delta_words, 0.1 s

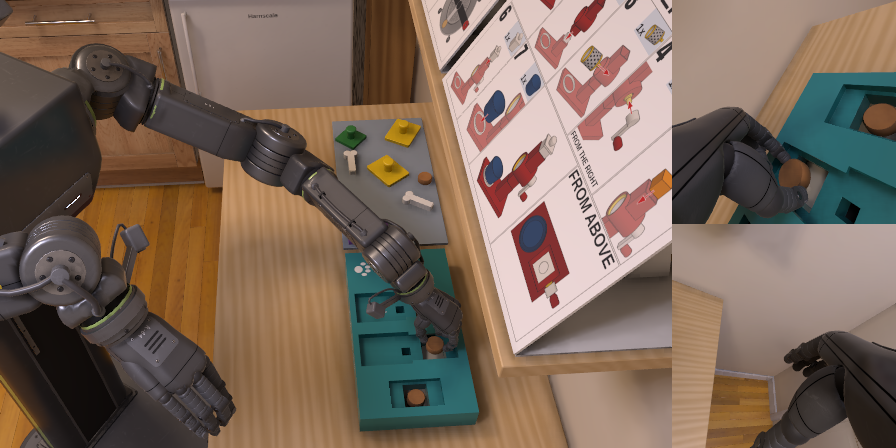R -158 679 358, 0 100 0, 87 0 -49, 81, tips 13 -10 103, 18 89 104, 3 90 105, -11 90 102, -24 88 86. L 166 1034 630, 0 100 0, -91 0 41, 15, tips 12 -20 104, 12 -58 106, 6 -36 61, -8 -34 55, -18 -33 49. Base. Camera 1093, 0 76 65, 100 0 0

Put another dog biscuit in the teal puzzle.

R right 0 L left 1 down 11 near 1 close 2t500499500i500502500m500500500r500500500l500500499 B500500500
